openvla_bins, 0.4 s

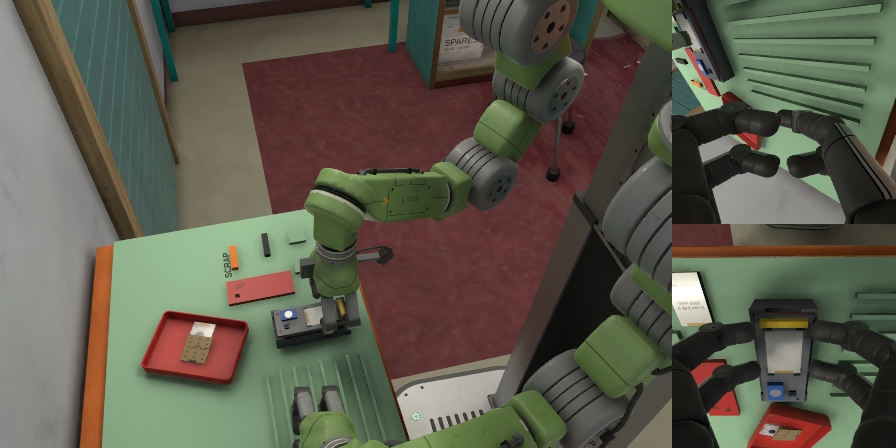R -8 142 945, -5 69 72, 24 71 -66, 41, tips 19 -28 131, 18 28 131, -18 28 130, -18 -28 130. L -40 280 769, -29 11 95, -1 99 -12, 0, tips 0 0 147, 18 -11 108, -18 -11 109, -18 11 109. Base. Camera 1664, -2 -68 -73

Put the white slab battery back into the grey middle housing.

131 86 163 130 136 121 78 128 128 128 128 128 128 128 128 128 128 128 128 128 128 128 128 128 128 1 128 128 128 128 128 128 128 128 128 128 128 128 128 128 128
